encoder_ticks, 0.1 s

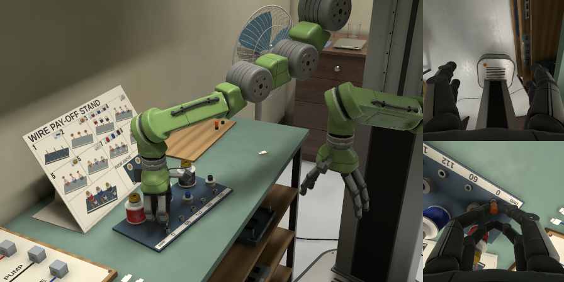R joints 11 42 27 20 34 -108 -14, 657 -310 63, 0 0 -100, 79 61 0, 7, tips 18 -10 146, 18 13 146, -18 6 146, -18 -4 146. L joints -28 -42 96 54 127 138 -115, 387 35 125, 0 0 -100, 0 -100 0, 126, tips 18 74 147, 18 -74 147, -18 -74 147, -18 74 147. Torso joints 705. Base. Camera 1255 439 748, -65 -61 -45, -67 74 -3
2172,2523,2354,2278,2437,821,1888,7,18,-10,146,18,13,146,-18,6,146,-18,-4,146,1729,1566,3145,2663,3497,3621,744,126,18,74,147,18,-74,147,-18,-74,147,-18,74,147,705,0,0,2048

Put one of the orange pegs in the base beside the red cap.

2172,2526,2340,2279,2430,836,1881,0,18,10,134,18,-17,129,-18,-24,127,-18,26,126,1729,1566,3145,2662,3497,3621,743,126,18,74,147,18,-74,147,-18,-74,147,-18,74,147,705,0,0,2048
